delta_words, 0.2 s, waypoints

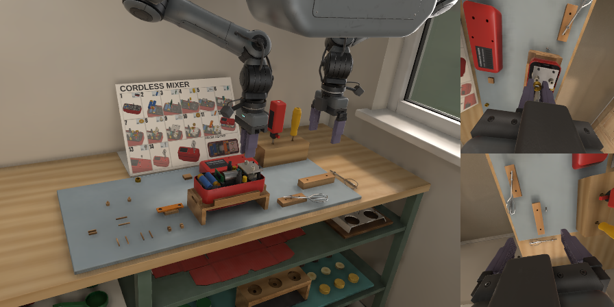R 321 442 1088, 0 100 0, -46 0 89, 94. L 84 467 974, 0 100 0, 46 0 -89, 17. Base. Camera 642, 3 44 90, 100 -7 0

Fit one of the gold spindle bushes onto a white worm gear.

R right 0 tipaway 0 L down 8 away 1 tipaway 0 close 7 B500500500
